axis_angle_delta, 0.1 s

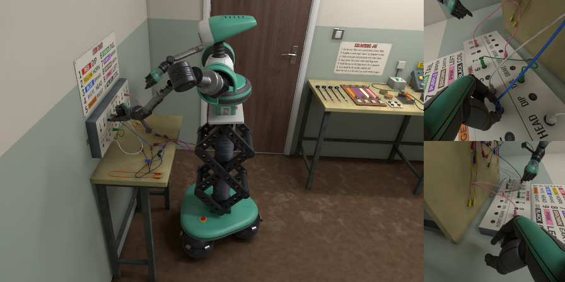R 481 -296 979, 75 0 -66, 0 100 0, 10, tips 15 29 124, 15 64 125, 7 44 74, -10 41 66, -22 39 59. L 542 226 1010, 92 5 -39, -6 100 0, 3, tips 12 -35 124, 17 -60 127, 6 -45 63, -10 -43 56, -22 -42 51. Base. Camera 33 1625 1768, 1 -85 -52, -100 -3 4

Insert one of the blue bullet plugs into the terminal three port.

right position: -0.1 0.0 0.0; rotation: -0.78 0.28 0.56 0.1; thumb: 0.0 0.0 0.0; index: 0.0 0.0 0.0; middle: -0.1 0.0 0.0; ring: 0.0 0.0 -0.1; little: 0.0 0.0 0.0
left position: -4.1 0.4 0.1; rotation: 0.63 0.74 -0.22 2.3; gripper: 0.7; thumb: 0.1 0.5 0.0; index: 0.0 -0.3 -0.1; middle: 0.0 0.0 0.1; ring: 0.0 0.1 0.1; little: 0.0 0.0 0.1
base: 0.0 0.0 0.0
